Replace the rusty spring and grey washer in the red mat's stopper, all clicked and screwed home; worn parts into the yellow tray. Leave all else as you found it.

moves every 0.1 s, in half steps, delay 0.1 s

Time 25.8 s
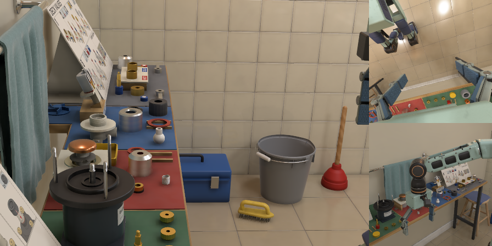C521 R577583445500600500504500400138e633492510

hold
B504499500
B514497501
B528494502
B541491503
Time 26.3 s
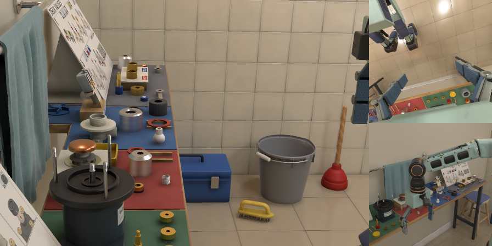C521 R572583445499600500504500400138e627492511

B551489504
B556488504
B558488504
B558488504
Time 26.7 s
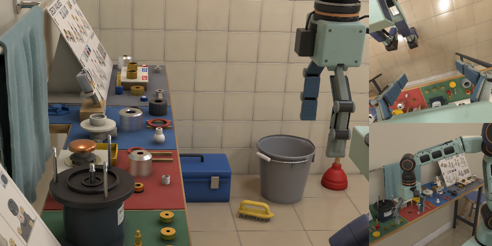C521 R545583449500600500505500400138e604492515

B554489504
B546490504
B537492503
B523495502
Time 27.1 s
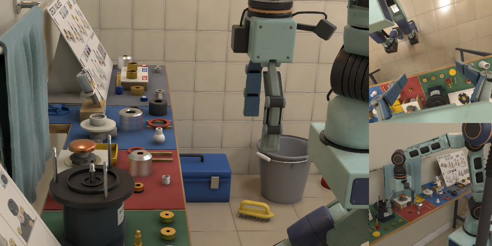C521 R528583451500600500506500400138e583492518

B509498501
hold
hold
hold
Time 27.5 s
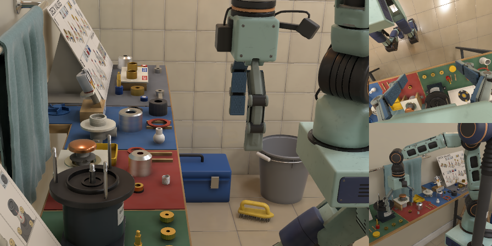C521 R526583451500600500507500400138e580492518

hold
hold
R484498509
R466496518500498500500
R443494530
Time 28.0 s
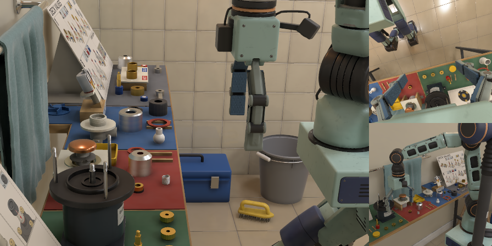C521 R524582453500600500507500400138e580492518

R425492540500498500500
R408490549500496500500
R400488552500494500500
R395488555
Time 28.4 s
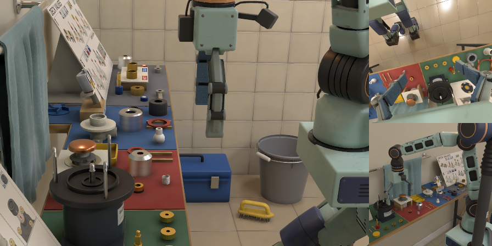C521 R504580463500600500510500401138e573494516

R394488557501496502500
R394488557501496502500
R397488554501496502500
R409490547500496500500
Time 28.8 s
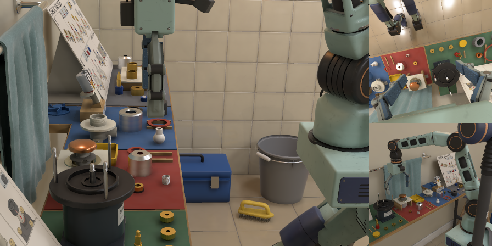C521 R484577474500600500513500401138e560498513

R425492540501496502500
R445494529501498502500
R465496519
R483498507
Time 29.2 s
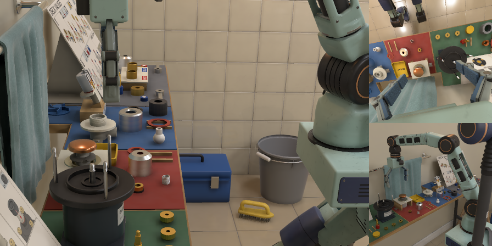C521 R469576482501600500515500401138e551503513

hold
hold
hold
R500500500
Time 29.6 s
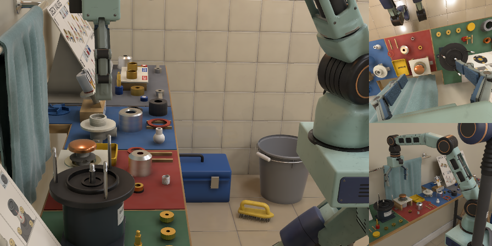C521 R468576482500600500515500401138e550503513

hold
hold
R491508510500528500460
R483518522500560500460
R477524529500576500460
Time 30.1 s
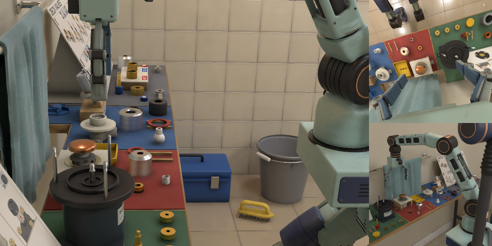C521 R465578486500600500486500401127e549503512

R477526529500582500460
R477526529500584500460
R477528529500586500460
R477528529501586502500
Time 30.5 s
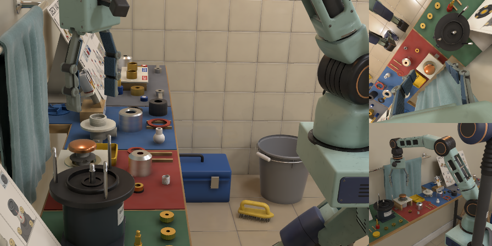C521 R461583491500600500435500424078e546506511

R478530526501584502500
R480532524500584500500
R481536523500584500500
R484540520500586500500
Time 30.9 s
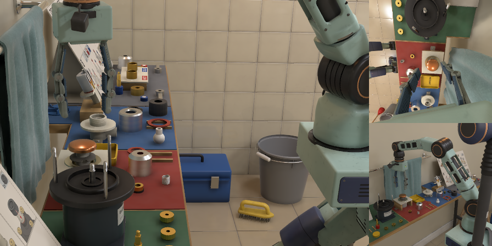C521 R456591496500600500403500478067e543508509

R489538515500582500500
R493536509501566502500
R496532506501548502500
R499518503500524500500
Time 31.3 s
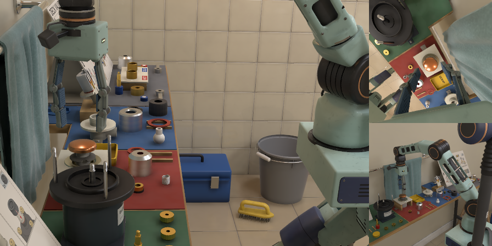C521 R455598499500600500404500528067e541511506

R498506501500508500500
hold
hold
hold
R502510499
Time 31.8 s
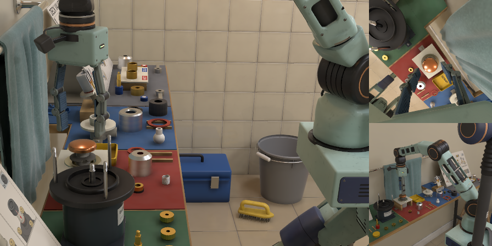C521 R455599499500600500405500531067e541511506

R502524499
R502532499
R500534500
R500528500
